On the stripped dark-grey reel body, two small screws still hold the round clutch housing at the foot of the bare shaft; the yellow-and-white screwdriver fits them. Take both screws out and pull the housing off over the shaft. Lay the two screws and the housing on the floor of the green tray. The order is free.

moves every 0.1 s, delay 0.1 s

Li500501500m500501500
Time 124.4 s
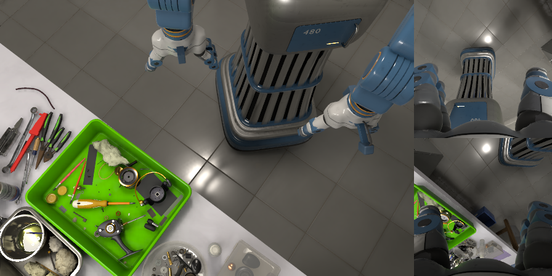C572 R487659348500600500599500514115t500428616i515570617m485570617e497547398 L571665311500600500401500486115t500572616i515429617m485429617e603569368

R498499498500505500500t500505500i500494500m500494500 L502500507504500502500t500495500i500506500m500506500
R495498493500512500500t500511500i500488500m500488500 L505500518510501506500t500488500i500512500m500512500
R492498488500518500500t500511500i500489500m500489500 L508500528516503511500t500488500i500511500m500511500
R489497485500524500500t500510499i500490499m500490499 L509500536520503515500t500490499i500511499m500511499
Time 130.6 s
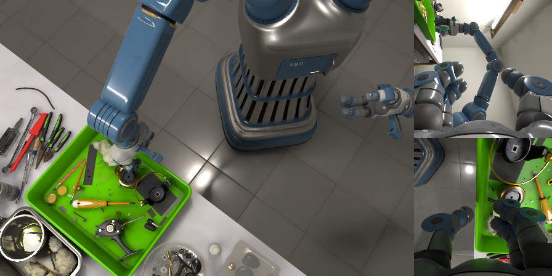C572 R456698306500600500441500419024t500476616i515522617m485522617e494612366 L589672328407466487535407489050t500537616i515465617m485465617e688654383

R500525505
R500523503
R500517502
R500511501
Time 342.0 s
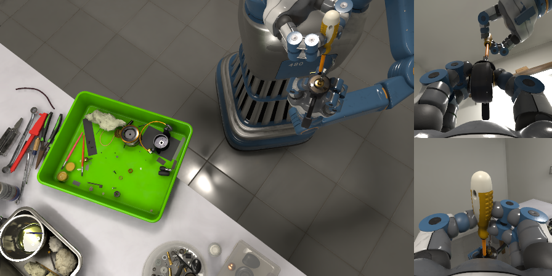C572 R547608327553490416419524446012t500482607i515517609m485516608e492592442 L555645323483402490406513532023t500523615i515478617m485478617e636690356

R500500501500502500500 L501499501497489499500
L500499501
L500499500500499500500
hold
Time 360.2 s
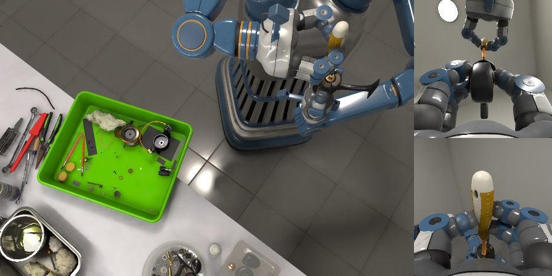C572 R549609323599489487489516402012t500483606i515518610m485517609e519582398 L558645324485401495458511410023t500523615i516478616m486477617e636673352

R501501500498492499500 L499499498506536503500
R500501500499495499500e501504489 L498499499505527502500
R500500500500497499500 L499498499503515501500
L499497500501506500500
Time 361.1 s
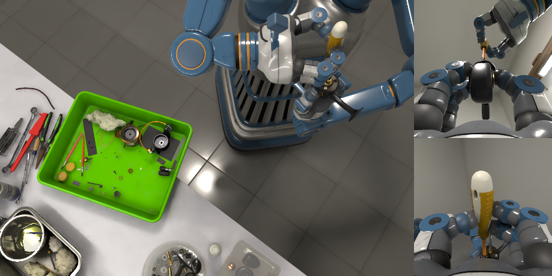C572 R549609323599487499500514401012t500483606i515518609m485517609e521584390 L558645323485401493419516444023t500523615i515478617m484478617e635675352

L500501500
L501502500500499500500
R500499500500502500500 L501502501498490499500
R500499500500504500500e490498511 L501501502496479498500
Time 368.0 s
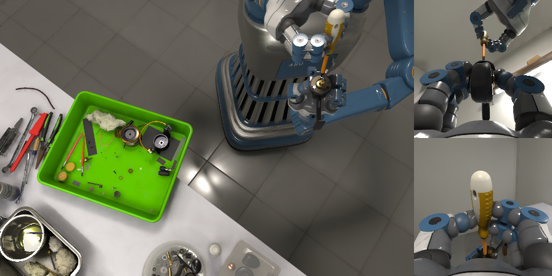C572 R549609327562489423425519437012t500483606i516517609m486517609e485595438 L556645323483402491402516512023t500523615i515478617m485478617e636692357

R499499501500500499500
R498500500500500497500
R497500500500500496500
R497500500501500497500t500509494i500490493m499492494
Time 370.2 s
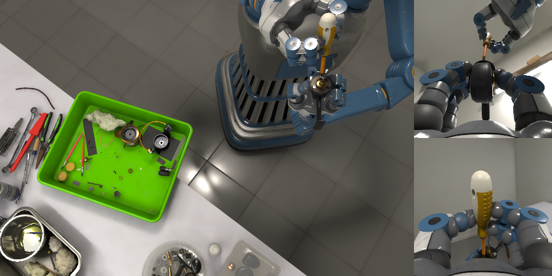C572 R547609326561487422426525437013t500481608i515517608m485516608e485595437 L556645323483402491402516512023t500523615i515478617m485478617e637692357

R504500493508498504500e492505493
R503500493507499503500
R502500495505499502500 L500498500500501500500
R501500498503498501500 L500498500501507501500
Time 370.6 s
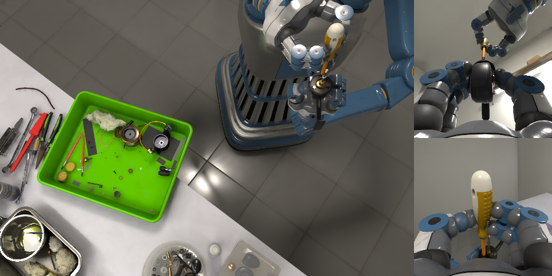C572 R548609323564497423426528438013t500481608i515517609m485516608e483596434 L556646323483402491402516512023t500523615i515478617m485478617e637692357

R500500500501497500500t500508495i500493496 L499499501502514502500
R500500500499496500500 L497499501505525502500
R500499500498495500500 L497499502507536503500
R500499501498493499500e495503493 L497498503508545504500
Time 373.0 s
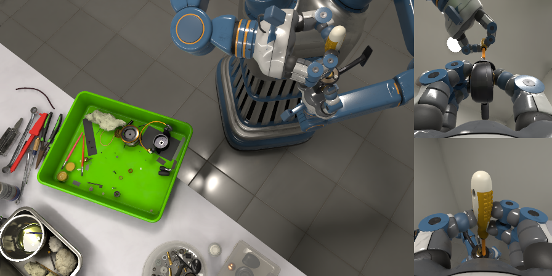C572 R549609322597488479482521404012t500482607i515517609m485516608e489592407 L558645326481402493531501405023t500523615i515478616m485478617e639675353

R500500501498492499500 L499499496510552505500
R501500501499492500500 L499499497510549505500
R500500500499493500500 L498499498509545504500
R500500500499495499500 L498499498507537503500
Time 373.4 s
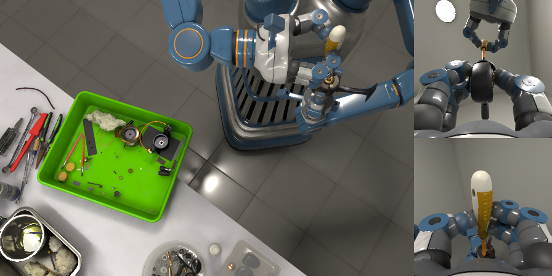C572 R549609322599487492494519402012t500482607i515517608m485516608e482599401 L558645324482402493455515412023t500523615i515478616m485478617e637674352

R500500500499496499500 L499500499505527502500
L500500500502514501500
R500500501500499500500 L500501501
L500502501
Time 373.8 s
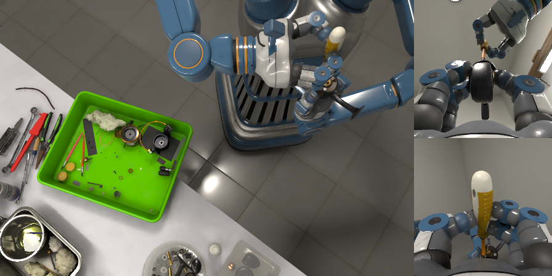C572 R549610322599486498500517402012t500482607i515517609m485516608e480602397 L558645323482402492423519439023t500523615i515478616m485478617e636673352

Rt500509494i500494497m500495497 L501502501500500500500
Ri500493497
Rt500510492i500492496m500494496 L500501500
Rt500508495i500494497m500496498 L500500500
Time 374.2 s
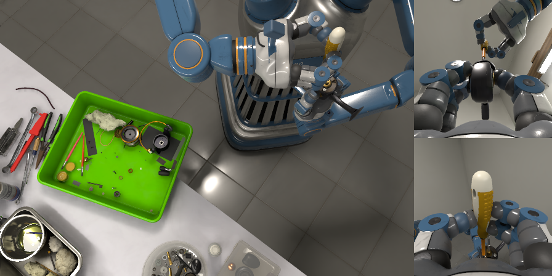C572 R548610322599486498501518402012t500482607i515517609m485516608e480602397 L558646323482402492422519440023t500523615i515478617m485478617e636674352

Rt500508494
L500499501
hold
L500499501500498500500
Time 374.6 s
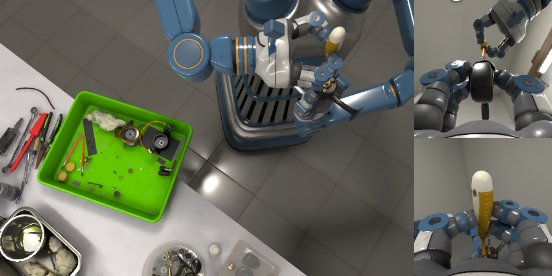C572 R548610322599486498501518402012t500482607i515518609m485516609e480602397 L558647323482402492422519440023t500523615i515478617m485478617e636674352

R500499501500502500500 L501499501498489499500
R500499501500504500500 L502499502495478498500
R500499501501505501500 L502498503493466497500
R500499501501506501500e511487511 L502498503492457496500
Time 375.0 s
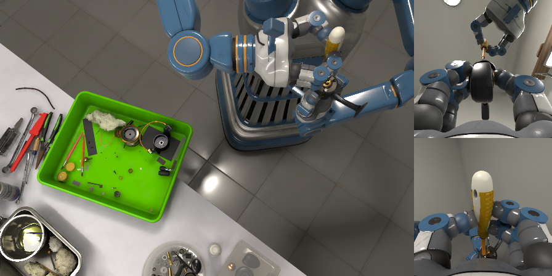C572 R548610322599486495498518402012t500482606i515518610m485516609e480601399 L558647324482402493434517427023t500523615i515478617m485478617e637674352

R500498501501507501500 L501499504491452496500e505499501
R500499501502508501500t500507496m499494497 L501499505490449496500e504500501
R500499500502508500500i500492495 L500498505490448495500e504501501
R500499500501508500500 L499498505490448495500
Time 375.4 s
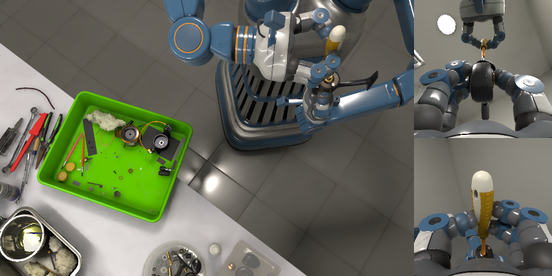C572 R548609322598488484487520403012t500483606i515518610m485517609e486595405 L559646325481402493500507400023t500523615i515478617m485478617e638675352

R500498501501508501500e521485512 L498499504490448495500
R500499501501507501500 L498499504490448496500
R500501500501507500500e510492510 L497499504490448496500
R500500499502508500500 L496499502490448495500
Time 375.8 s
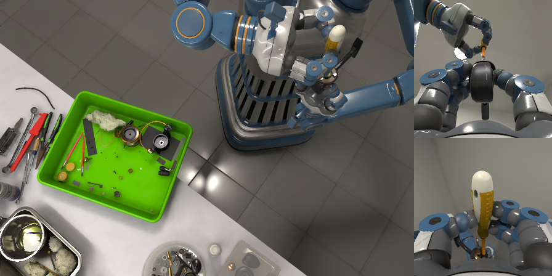C572 R548609322596490473475521405012t500482607i515518610m485516609e495588410 L558646327480402492571491430023t500523615i515478617m485478617e640677353

R499499500502508501500e488505516 L495499502490448495500
R500499502501508501500t500507495m500494495 L496499502490448495500
R501499502500508501500 L497500500490448495500
R499498502500508500500t500508495i500491494m500493495 L496500499490448495500
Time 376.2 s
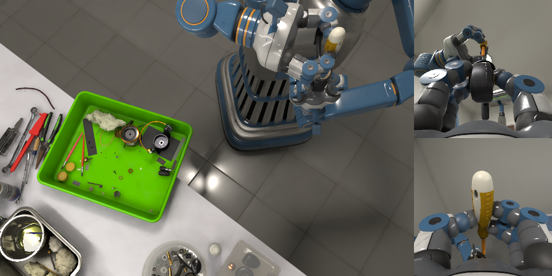C572 R548609322592491461464523410012t500482607i515518610m485516609e491590416 L556646328479403491598479504023t500523615i515478617m485478617e639679354

R499499502500508500500 L496500498490448496500
R499499503499508500500 L496500498490448496500
R499499503498508500500 L497499498490448495500
R499499504498508500500 L498499497490448495500
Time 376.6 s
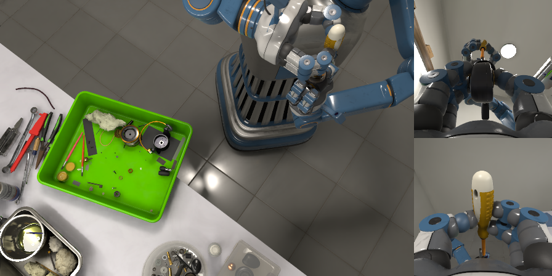C572 R548609323586491450453523415012t500483606i515518610m485516609e485594423 L555647327480403490563479575023t500523615i515478617m485478617e638684354

R499499505498509499500 L499499496490448495500
R499499505498509499500 L500499496490448495500
R499499504498508499500 L500499496490448495500
R499499504498508499500 L501499496490448496500
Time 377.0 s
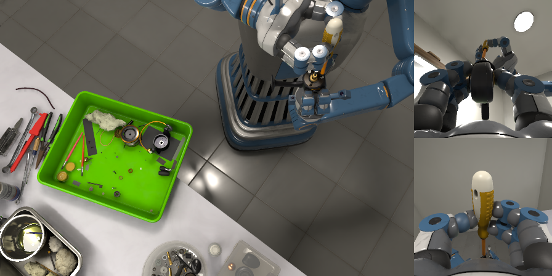C572 R548609324578488439442521421012t500483606i515518610m485516609e480598429 L554646325481402489488491599023t500523615i515478617m485478617e637687355

R499499504498509499500 L502498496489448496500
R499500503499508499500e496505508 L503498497490449495500t500484491m508513494e500497499
R500500502500507499500 L503498498491453495500e502491497
R501499502500507500500 L502498499492458496500
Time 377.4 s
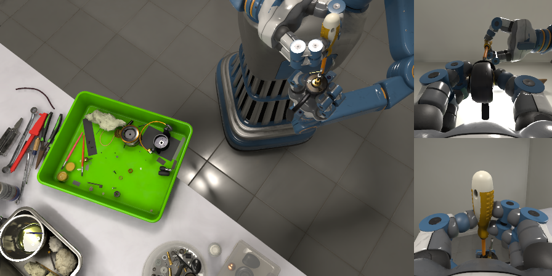C572 R547609326570486430433520429012t500483606i515518610m485516609e478600433 L555646323482402490421508561023t500523615i515478617m485477617e636689356

R500500501500506500500 L503498500493465497500
R500500501500504500500 L503498500495474498500
L501498500496483499500
R500499500501501500500 L500499500498490499500
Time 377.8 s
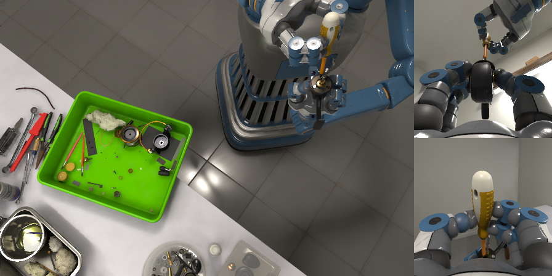C572 R547609326564486424427520435012t500483606i515518610m485516609e480599436 L556645323483402491402516511023t500523615i515478617m485477617e637690356

L500499500499495499500
hold
R500500501
hold
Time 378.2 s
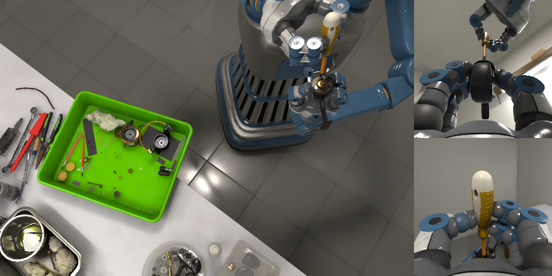C572 R547608326563487423426521436012t500483606i515518610m485516609e481598436 L556645323482402491402518501023t500523615i515478617m485477617e637690356

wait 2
R500500501
R500501501
hold
R500500501
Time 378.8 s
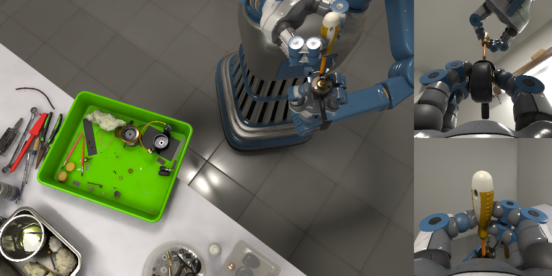C572 R547609326563486424426521436012t500483606i515518610m485516609e481598436 L556645323482402491402518501023t500523615i515478617m485477617e637690356

R500501502
Rt500507496i500490493 L500499501
R501500501
R501500501
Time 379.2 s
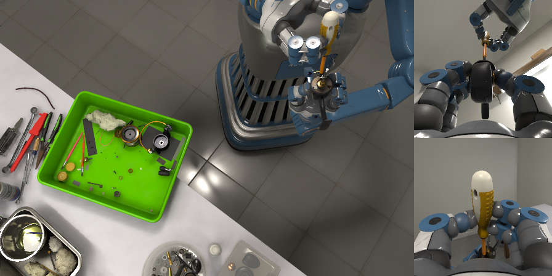C572 R547609327563486424426521436012t500482607i515518609m485516609e481599436 L556646323482402491402518501023t500523615i515478617m485477617e637690356

hold
R500499501
R501499501
hold
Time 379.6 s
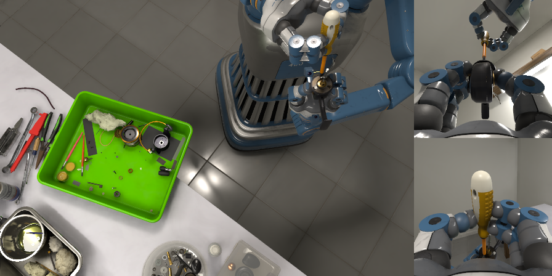C572 R548609327563487424426521436012t500482607i515517609m485516609e481599437 L556646323482402491402518501023t500523615i515478617m485477617e637690357

R501500501
hold
hold
R500500501
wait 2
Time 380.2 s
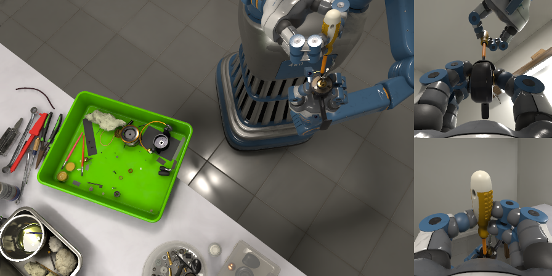C572 R548609327563487424426521436012t500482607i516517609m486516609e481598437 L556646323482402491402518501023t500523615i515478617m485477617e637690357

R500500500 Li492512494m507514493
R499501499
hold
Rt500508494m499493496
Rt500509493m499492495
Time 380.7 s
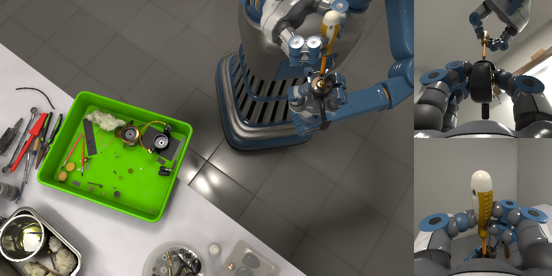C572 R548609327563486424426521436012t500482607i516517609m485516609e481598437 L556646323482402491402518501023t500523615i515478617m485477617e637690357

Rt500510493i500490493
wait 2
R500499501
hold
R500499500
R500499500
hold
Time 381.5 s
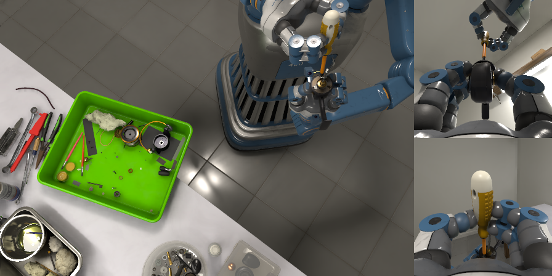C572 R548609327563487423426521436012t500482607i516517609m485516609e481598437 L556646323482402491402518501023t500523615i515478617m485477617e637690357

R501499501
hold
hold
R500499501
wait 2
R501500501
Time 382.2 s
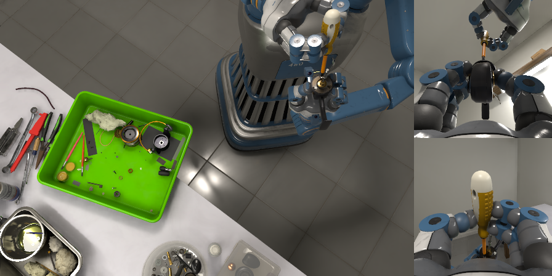C572 R548609327563487423426521436012t500482607i516517609m485516609e481598437 L556645323482402491402518501023t500523615i515478617m485477617e637690356

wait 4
R499500500
hold
R499499500
R499499500
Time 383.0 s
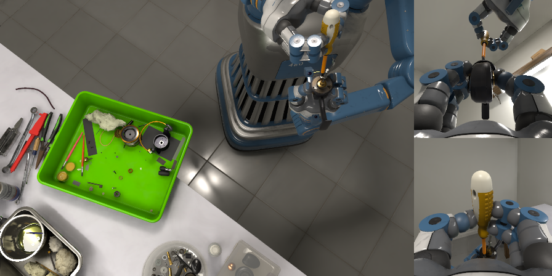C572 R548609327563486424426521436012t500482607i516517609m485516609e481598437 L556646323482402491402518501023t500523615i515478617m485477617e637690357

hold
R499500500
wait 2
R499500501e497502500
Re497502500
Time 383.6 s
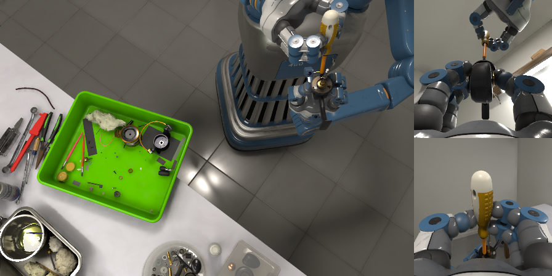C572 R547609327563486424426521436012t500482607i516517609m485516609e481599437 L556645323482402491402518501023t500523615i515478617m485477617e637690356

hold
hold
R502498499500500501500
R503498498501500503500
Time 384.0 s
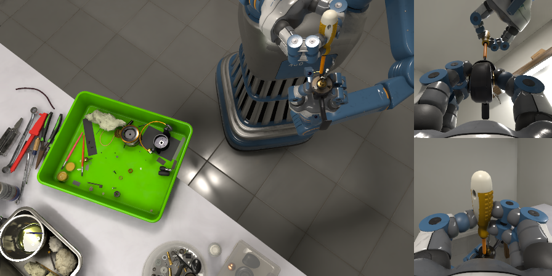C572 R547609327563487423426521436012t500482607i516517609m485516609e480599437 L556645323482402491402518501023t500523615i515478617m485477617e637690357

R506497497503500505500
R507497496503500506500
R506497497502500506500
R503498498502500504500
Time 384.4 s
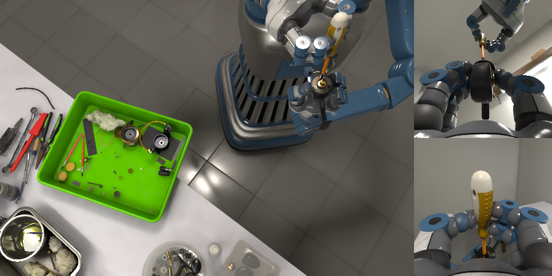C572 R550608325564494423425517436012t500482607i516517609m485516609e481598436 L556645323482402491402518501023t500523615i515478617m485477617e637690356

R501499500
hold
hold
hold
R500500501
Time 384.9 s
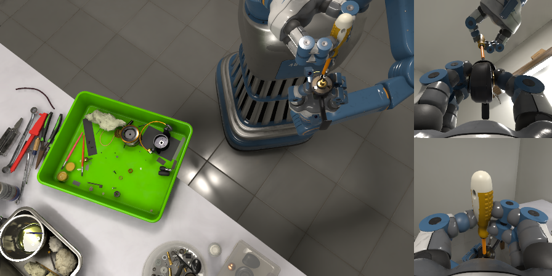C572 R550608325564497423424516437012t500482607i516517609m485516609e480598435 L556645323482402491402518501023t500523615i515478617m485477617e637690357

R500501502
Ri499490494
R499500502
R500500502
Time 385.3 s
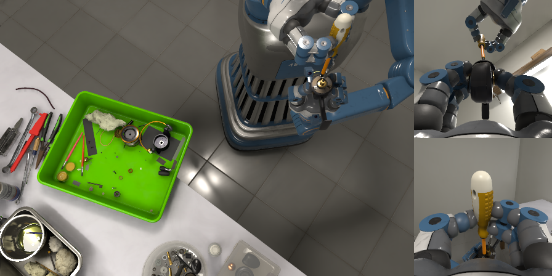C572 R550608325564497423424516437012t500482607i515517609m485516609e480598435 L556645323482402491402518501023t500523615i515478617m485477617e637690357

R500501502
hold
R501501501
hold
R501500501
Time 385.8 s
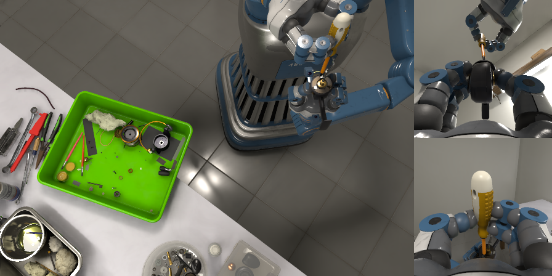C572 R550609326564497423424516437012t500482607i515517609m485516609e480599436 L556646323482402491402518501023t500523615i515478617m485477617e637690357

R501500502
Lt500485492i491512494m508514492
R501500501
hold
